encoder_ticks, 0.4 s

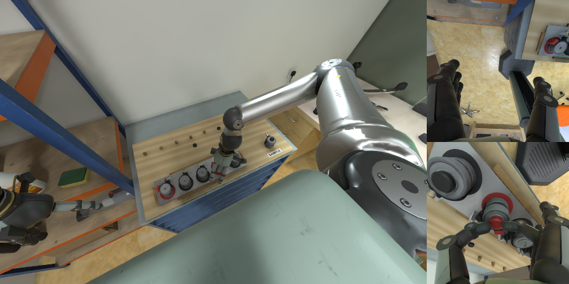R joints 89 51 -115 130 -62 -23 23, 388 -193 924, 13 9 -99, -77 63 -4, 17, tips 0 -20 128, 23 79 145, 0 14 128, -23 79 145. L joints 137 68 -129 141 -81 15 -111, 347 313 1105, 0 0 -100, 0 -100 0, 126, tips 0 76 145, 23 -74 147, 0 -74 147, -23 -74 147. Torso joints 834. Base. Camera 117 -31 1551, 53 -25 -81, -43 -90 0
3057,2625,737,3524,1341,1786,2304,17,0,-20,128,23,79,145,0,14,128,-23,79,145,3611,2821,581,3656,1125,2216,783,126,0,76,145,23,-74,147,0,-74,147,-23,-74,147,834,0,0,2048

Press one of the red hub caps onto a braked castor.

3058,2625,738,3526,1338,1789,2307,19,0,-22,128,23,80,145,0,15,129,-23,82,143,3613,2822,582,3659,1123,2218,784,126,0,76,145,23,-74,147,0,-74,147,-23,-74,147,833,0,0,2048
